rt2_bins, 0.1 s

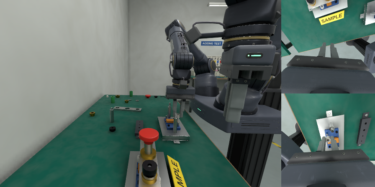R 322 186 93, 0 0 -100, 100 -7 0, 17. L 302 487 217, 0 0 -100, -35 -94 0, 15. Base. Camera 473 735 314, 2 -97 -23, -100 -2 1

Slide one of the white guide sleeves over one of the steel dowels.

0 128 128 127 128 128 128 255 128 128 128 128 128 128 221 128 128 128
